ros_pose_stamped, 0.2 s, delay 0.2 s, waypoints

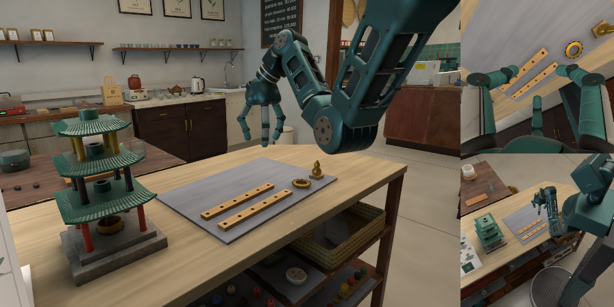R 386 -278 171, 0 0 -100, -99 11 0, 72, tips 0 -44 152, 38 22 153, -39 22 152. Base. Camera 164 429 360, 40 -87 -30, -91 -40 -4
pose: {position: {x: 0.3855, y: -0.2782, z: 0.1705}, orientation: {x: -0.668, y: 0.744, z: 0.000, w: 0.003}}
gripper: {position: 0.0721}
thumb: {thumb_x: 0.0000, thumb_y: -0.0441, thumb_z: 0.1523}
index: {index_x: 0.0384, index_y: 0.0222, index_z: 0.1525}
middle: {middle_x: -0.0387, middle_y: 0.0223, middle_z: 0.1525}
base: {forward: 0.0000, left: 0.0000, turn_left: 0.000}

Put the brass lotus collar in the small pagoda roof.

pose: {position: {x: 0.3133, y: -0.3314, z: 0.1126}, orientation: {x: -0.582, y: 0.813, z: 0.001, w: -0.001}}
gripper: {position: 0.0725}
thumb: {thumb_x: 0.0000, thumb_y: -0.0435, thumb_z: 0.1529}
index: {index_x: 0.0382, index_y: 0.0224, index_z: 0.1526}
middle: {middle_x: -0.0387, middle_y: 0.0221, middle_z: 0.1525}
base: {forward: -0.0002, left: 0.0000, turn_left: 0.000}
